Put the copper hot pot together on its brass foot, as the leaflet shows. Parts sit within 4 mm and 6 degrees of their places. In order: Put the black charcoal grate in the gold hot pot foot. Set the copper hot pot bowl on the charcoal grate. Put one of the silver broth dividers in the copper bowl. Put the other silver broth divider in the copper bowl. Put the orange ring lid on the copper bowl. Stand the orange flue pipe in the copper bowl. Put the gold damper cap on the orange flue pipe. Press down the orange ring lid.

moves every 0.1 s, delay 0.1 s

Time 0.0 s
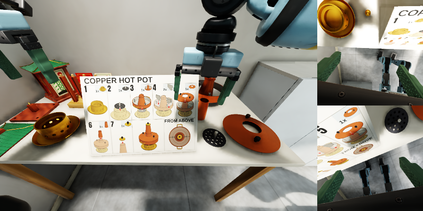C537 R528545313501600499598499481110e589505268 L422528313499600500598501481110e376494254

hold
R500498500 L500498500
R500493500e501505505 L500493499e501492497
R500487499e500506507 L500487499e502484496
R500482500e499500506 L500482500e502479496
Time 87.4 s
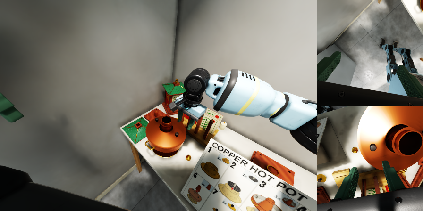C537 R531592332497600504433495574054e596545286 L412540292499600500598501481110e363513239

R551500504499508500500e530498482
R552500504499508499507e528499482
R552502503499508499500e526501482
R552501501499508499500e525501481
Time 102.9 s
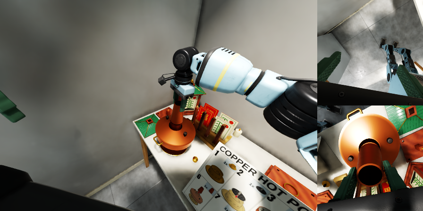C537 R523581348500600500461500592050e575535292 L412540292499600500598501481110e363513240

R501505500
hold
hold
R500501500500500500517
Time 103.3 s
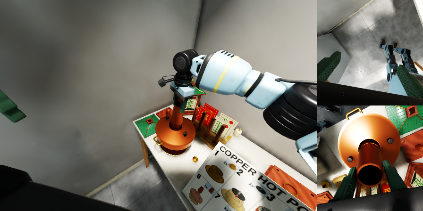C537 R524582349500600500461500592050e576536292 L412540292499600500598501481110e363513240

hold
hold
hold
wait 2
R500495500
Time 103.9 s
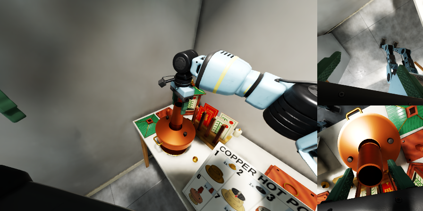C537 R524583349500600500461500592067e576536292 L412540292499600500598501481110e363513240

R500489500
R500479500
R501472499
R506469498
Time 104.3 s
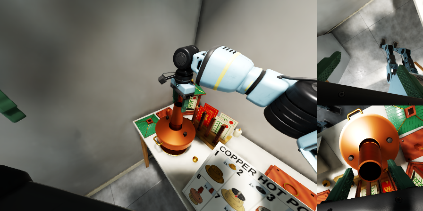C537 R524578349500600500461500592067e575534292 L412540292499600500598501481110e363513240

R514471496500500500496
R525480492499499500500
R534490488499498500495e533493490
R541503486500498500500
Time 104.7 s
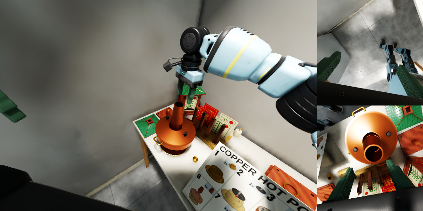C537 R530566347500600500460500592063e580529290 L412540292499600500598501481110e363513240

R544513483500498500496
R542522481500498500500
R540527481500498500497
R538529480499498500500e540516479
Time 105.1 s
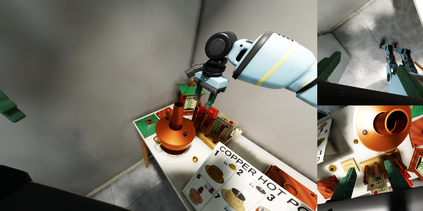C537 R548570339500600500457500590056e599532283 L412540292499600500598501481110e362513240

R537530479499498500500e537514476
R537530477500498500500
R536529476500498500497
R535531474499498500500
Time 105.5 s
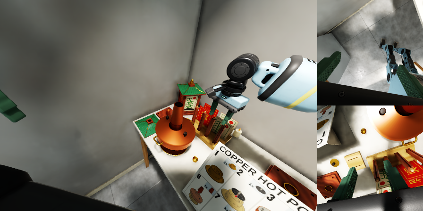C537 R565584330500600500454500589053e617539273 L412540292499600501598501481110e363513240

R534530473500498500500
R532530472500498500500
R531530471499498499500
R531530470499498499500e522509465
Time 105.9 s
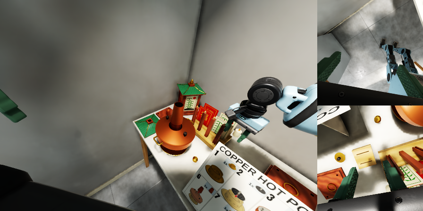C537 R580597319499600500452500588050e630547259 L412540292499600500598501481110e362513240

R530530469500498500500e521507461
R528529467500498500500
R527529466500498500500
R525531467500498500500
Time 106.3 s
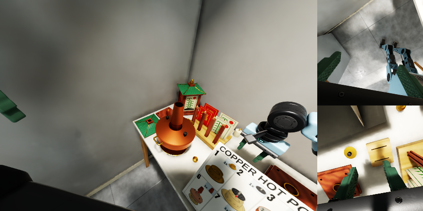C537 R594610305500600500449500586050e639551242 L412540292499600500598501481110e362513240

R523531469500498500500
R518532475
R512533482500499500500
R506532490
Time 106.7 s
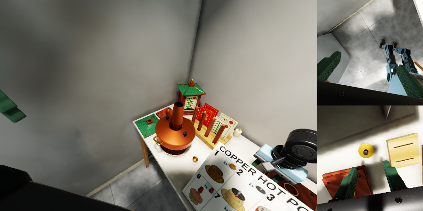C537 R604624291500600500447500585050e644554227 L412540292499600500598501481110e362513240

R503528496
R501520500
R500513500
hold
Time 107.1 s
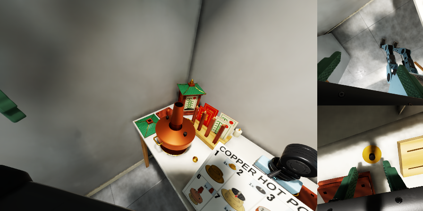C537 R605637288500600500446500584050e644557225 L412540292499600500598501481110e363513240

R500501500
hold
hold
R498503501
R497508502500499499490
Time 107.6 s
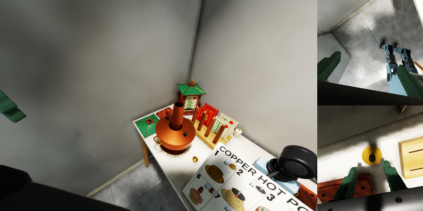C537 R605638288500600500446500584050e643558226 L412540292499600500598501481110e363513240

R497515502
R497521502500500500486
R499521501e497506509
R499518501e498503507
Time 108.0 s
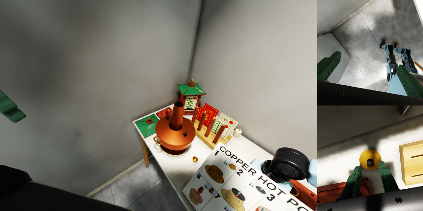C537 R604644289500600500445500584034e643561228 L412540292499600500598501481110e363513240

R500512501
R500507500
hold
hold
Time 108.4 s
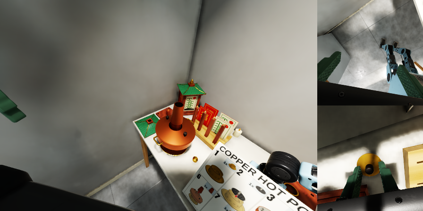C537 R604650289500600500446500584034e642562231 L412540292499600500598501481110e363513240

R500500500500500500466
hold
hold
hold
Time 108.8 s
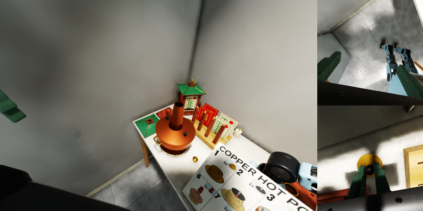C537 R604650289500600500446500584015e642562231 L412540292499600500598501481110e363513240

hold
hold
R500495500e503503498 Le501505501
R500489500
R500480499
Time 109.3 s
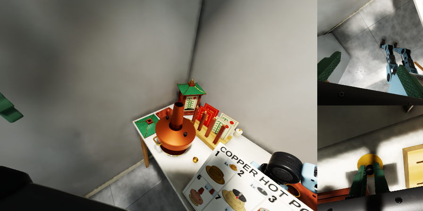C537 R603648288500600499445501584015e642561229 L412539291499600500598501481110e362512238

R501469502
R500466499
R499460500
R496459504
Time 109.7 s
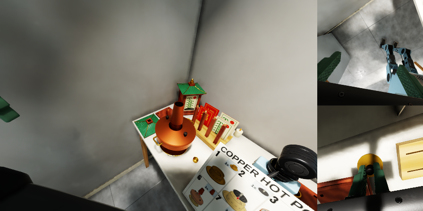C537 R604634288500600500446500584015e643557226 L412538291499600500598501481110e363512238

R493462509
R487465516
R482467523e494491528
R477469528e491490535
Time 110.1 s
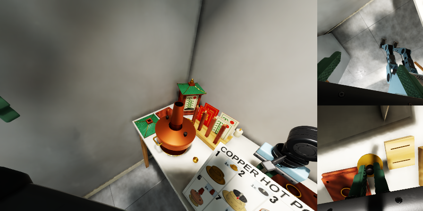C537 R599617293500600500446500584015e643554228 L412538291499600500598501481110e363512239

R474470530
R471471530
R470471530
R469471529
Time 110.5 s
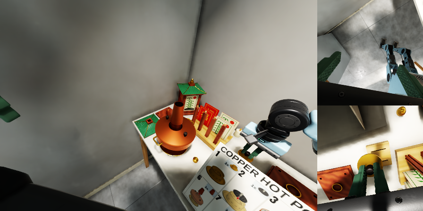C537 R587604306501600500445501584015e638550245 L412539291499600500598501481110e363512239

R468470527
R467471525e476484534
R466471525e474484533
R465472524e472485531
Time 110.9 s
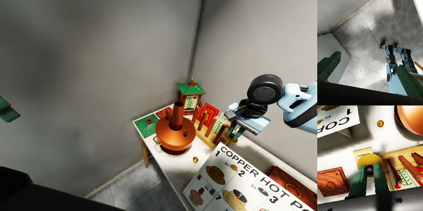C537 R573591318501600500446501584015e628544261 L412539291499600500598501481110e363512239

R463473522500500501500e470485529
R462472521
R462474519
R460473517
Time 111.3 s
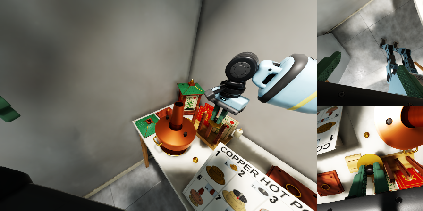C537 R556579328500600499446501584015e614537274 L412539291499600500598501481110e363512239

R459473516
R459476515e461483518
R459479513e461484515
R462484511e462487513
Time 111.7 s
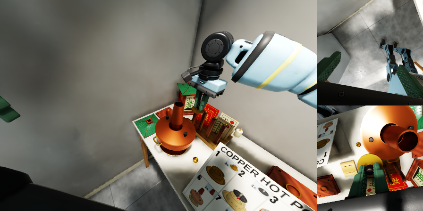C537 R538567334500600499446501584015e597531284 L412539291499600500598501481110e363512239

R467491509
R477496506
R486500503
R494501501
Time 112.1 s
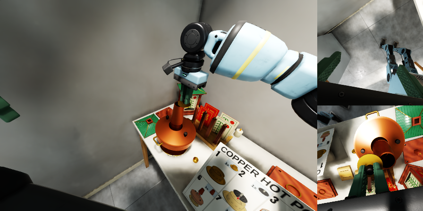C537 R526564337500600500446500584015e583527288 L412539291499600500598501481110e363512238

hold
hold
hold
R500501504
R499502509
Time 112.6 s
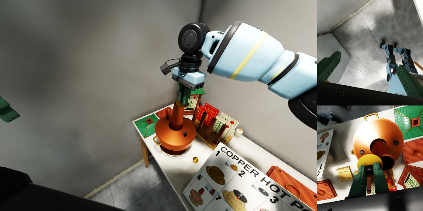C537 R525564338500600500446500584015e581527288 L412538291499600500598501481110e363512239

R498504515
R498506519
R498509517
R498511513
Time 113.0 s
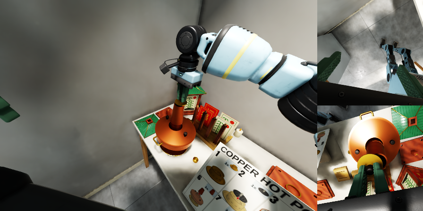C537 R524566344500600500446500584015e576528290 L412538291499600500598501481110e363512239

R499512507
R500511502
R500508501
R500504501
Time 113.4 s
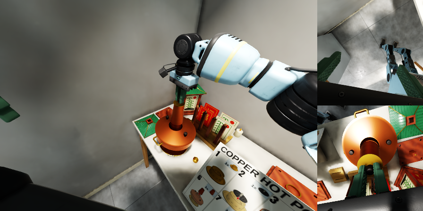C537 R523571347500600500446500584015e574531291 L412538291499600500598501481110e363512239

hold
hold
R500500501
hold
